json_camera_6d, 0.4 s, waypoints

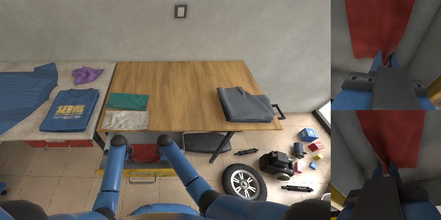R -2 286 893, 0 60 80, 0 -80 60, 24. L -223 288 892, 0 59 80, 0 80 -59, 24. Base. Head 0 52. Camera 1577, 0 -62 -78
{"right": {"position": [-0.002, 0.286, 0.893], "rotation": [-1.000, 0.001, 0.003, 0.001, -0.801, 0.598], "gripper": 0.024}, "left": {"position": [-0.223, 0.288, 0.892], "rotation": [1.000, -0.004, 0.000, 0.003, 0.804, -0.594], "gripper": 0.024}, "base": [0.000, 0.000, 0.000], "head": [-0.001, 0.902]}

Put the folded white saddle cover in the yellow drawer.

{"right": {"position": [-0.002, 0.301, 0.879], "rotation": [-1.000, 0.002, 0.002, 0.001, -0.642, 0.767], "gripper": 0.024}, "left": {"position": [-0.224, 0.303, 0.879], "rotation": [1.000, 0.001, -0.005, -0.005, 0.646, -0.763], "gripper": 0.024}, "base": [0.000, 0.000, 0.000], "head": [-0.003, 0.903]}
